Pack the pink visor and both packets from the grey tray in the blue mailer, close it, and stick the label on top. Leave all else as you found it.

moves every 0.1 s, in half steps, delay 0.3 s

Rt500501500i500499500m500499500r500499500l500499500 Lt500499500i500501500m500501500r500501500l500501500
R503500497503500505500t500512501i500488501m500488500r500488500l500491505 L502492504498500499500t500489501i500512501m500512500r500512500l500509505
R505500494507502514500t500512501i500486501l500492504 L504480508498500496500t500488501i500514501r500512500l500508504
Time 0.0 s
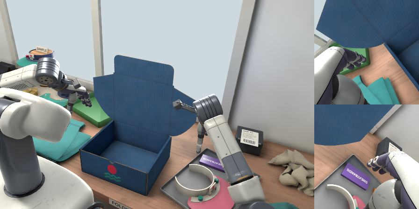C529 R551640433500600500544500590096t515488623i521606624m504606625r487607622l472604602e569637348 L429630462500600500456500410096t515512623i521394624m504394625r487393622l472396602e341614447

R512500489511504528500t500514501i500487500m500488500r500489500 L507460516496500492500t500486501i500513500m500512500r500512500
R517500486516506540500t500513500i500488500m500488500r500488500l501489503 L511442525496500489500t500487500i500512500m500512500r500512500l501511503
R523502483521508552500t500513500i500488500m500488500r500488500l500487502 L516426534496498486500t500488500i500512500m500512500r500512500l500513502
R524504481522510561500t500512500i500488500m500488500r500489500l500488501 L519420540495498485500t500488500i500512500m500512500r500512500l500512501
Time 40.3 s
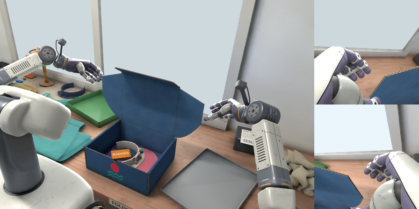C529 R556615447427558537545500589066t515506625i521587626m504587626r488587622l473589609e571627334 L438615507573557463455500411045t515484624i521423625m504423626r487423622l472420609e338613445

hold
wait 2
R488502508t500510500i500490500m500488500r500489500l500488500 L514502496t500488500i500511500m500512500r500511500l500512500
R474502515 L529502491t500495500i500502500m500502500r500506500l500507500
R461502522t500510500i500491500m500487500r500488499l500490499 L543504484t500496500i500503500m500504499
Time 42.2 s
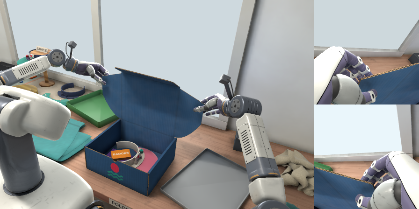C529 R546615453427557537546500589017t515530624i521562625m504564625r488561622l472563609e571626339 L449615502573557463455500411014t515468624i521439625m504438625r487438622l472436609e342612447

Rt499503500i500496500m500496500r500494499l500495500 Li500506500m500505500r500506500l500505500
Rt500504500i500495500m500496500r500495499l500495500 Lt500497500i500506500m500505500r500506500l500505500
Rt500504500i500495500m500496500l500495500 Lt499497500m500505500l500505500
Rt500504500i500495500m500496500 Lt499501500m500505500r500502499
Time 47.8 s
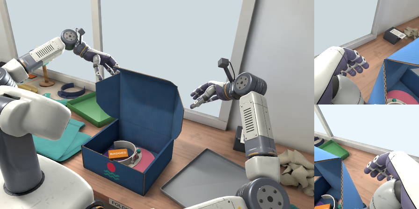C529 R539606451428569507511501599070t515504624i521588626m504590625r488590622l472591609e566618355 L457607498539572443419498442070t515496625i521411625m504411625r487410622l473409608e367602454

R487502515
L500500497500500500500
R503500500500500500500
hold
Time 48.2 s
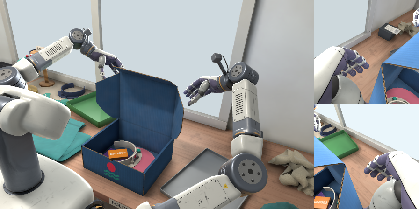C529 R535607458432574495495503600070t515504624i521589626m504590625r488590622l472591609e560615367 L459607498536573442416498446070t515496625i521411625m504411625r487410622l473409608e371602455

hold
hold
hold
R486506498 L497506497
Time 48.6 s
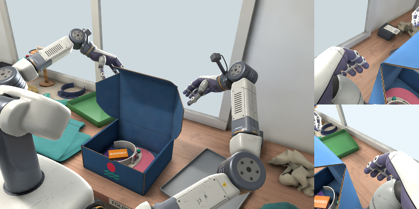C529 R536607458433574495495503600070t515504624i521589626m504590625r488590622l472591609e560615367 L459607498536573442416498446070t515496625i521411625m504411625r487410622l473409608e371602455

R471514497502502501500 L494512492500502500500
R460516495 L497514482
R457510492 L503512471501502498500
R457504492 L515506463
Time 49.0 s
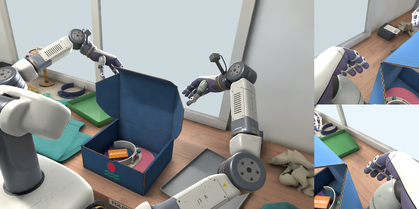C529 R533608458432574495496502600070t515504624i521588626m504590625r488590622l472591609e561616366 L458608497535573442416498446070t515496625i521411625m504411625r487410622l473409608e370602455

R456502496 L522502461
R453500502e499494502 L528498464
R454500508 L530500468
R457498513 L535500472t502499500
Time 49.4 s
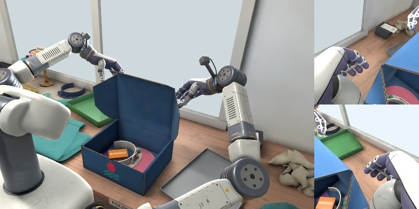C529 R525610457432573496496502600071t514504624i521588626m504590625r488590622l472591609e562618364 L461610491535574442415499447070t514496625i521411625m504411625r487410622l473409608e366603455

R463500516t503502500 L532500478
R477500512 L524500487
L511500493t503497500
R497500500t504504501 Lt504497500
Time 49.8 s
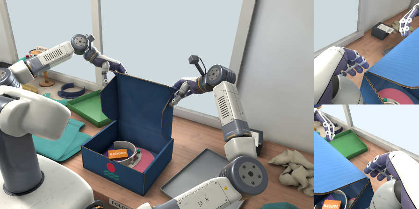C529 R517610459432573496496502600072t513502624i521588626m504590625r488590622l472591609e561617366 L466610485535574442415499447072t513498624i521411625m504411625r487410622l473409608e367603455

Rt505504501 Lt504496500
Rt505504501
Lt504496500
Rt505504500 Lt505497501
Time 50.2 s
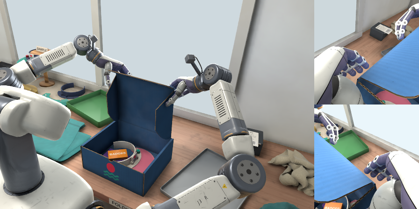C529 R516610459432573496496502600071t513503624i521588626m504590625r488590622l472591609e560617367 L468610485535574442415499447071t513497624i521411625m504411625r487410622l473409608e368603455

Lt505497501
hold
hold
R493506484505502497500 L490506487504498498500t504496500
